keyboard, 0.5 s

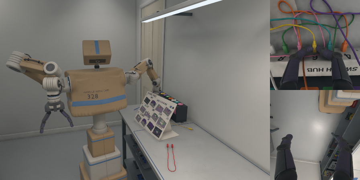R -410 430 879, 0 100 0, 89 0 46, 126, tips 0 -74 146, 0 74 147. L 205 668 1708, -1 100 0, -30 0 96, 4, tips 0 9 144, 0 -11 145. Base. Camera 699, 0 25 97, 100 0 0

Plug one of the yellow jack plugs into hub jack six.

L> d3 w1 x3 thumb 0 3 3 index 0 -3 6
